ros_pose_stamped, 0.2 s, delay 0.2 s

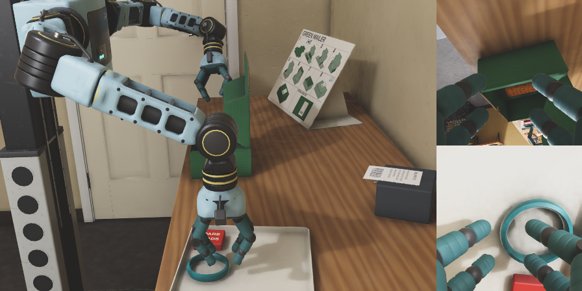R 430 -544 41, 0 0 -100, -100 -2 0, 29, tips 19 -24 130, 19 22 130, -19 22 130, -19 -22 130. L 397 202 141, 1 -57 -82, 97 -20 15, 40, tips 19 28 131, 19 -28 131, -19 -28 131, -19 28 131. Base. Camera 460 -1335 534, -4 94 -34, 100 2 -5
right_pose: {position: {x: 0.4298, y: -0.5436, z: 0.0407}, orientation: {x: -0.713, y: 0.701, z: 0.000, w: 0.001}}
right_gripper: {position: 0.0293}
right_thumb: {thumb_x: 0.0186, thumb_y: -0.0236, thumb_z: 0.1301}
right_index: {index_x: 0.0186, index_y: 0.0219, index_z: 0.1302}
right_middle: {middle_x: -0.0186, middle_y: 0.0219, middle_z: 0.1301}
right_ring: {ring_x: -0.0186, ring_y: -0.0219, ring_z: 0.1300}
left_pose: {position: {x: 0.3974, y: 0.2024, z: 0.1407}, orientation: {x: 0.752, y: 0.587, z: -0.182, w: 0.240}}
left_gripper: {position: 0.0396}
left_thumb: {thumb_x: 0.0190, thumb_y: 0.0278, thumb_z: 0.1312}
left_index: {index_x: 0.0186, index_y: -0.0280, index_z: 0.1310}
left_middle: {middle_x: -0.0186, middle_y: -0.0277, middle_z: 0.1311}
left_ring: {ring_x: -0.0186, ring_y: 0.0279, ring_z: 0.1309}
base: {forward: 0.0000, left: 0.0000, turn_left: 0.000}

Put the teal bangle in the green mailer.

right_pose: {position: {x: 0.4291, y: -0.5441, z: 0.0278}, orientation: {x: -0.713, y: 0.702, z: 0.000, w: 0.001}}
right_gripper: {position: 0.0335}
right_thumb: {thumb_x: 0.0186, thumb_y: -0.0251, thumb_z: 0.1310}
right_index: {index_x: 0.0186, index_y: 0.0249, index_z: 0.1312}
right_middle: {middle_x: -0.0186, middle_y: 0.0249, middle_z: 0.1312}
right_ring: {ring_x: -0.0186, ring_y: -0.0250, ring_z: 0.1311}
left_pose: {position: {x: 0.3974, y: 0.2025, z: 0.1407}, orientation: {x: 0.752, y: 0.586, z: -0.182, w: 0.241}}
left_gripper: {position: 0.0398}
left_thumb: {thumb_x: 0.0191, thumb_y: 0.0279, thumb_z: 0.1312}
left_index: {index_x: 0.0186, index_y: -0.0277, index_z: 0.1310}
left_middle: {middle_x: -0.0186, middle_y: -0.0276, middle_z: 0.1310}
left_ring: {ring_x: -0.0186, ring_y: 0.0280, ring_z: 0.1308}
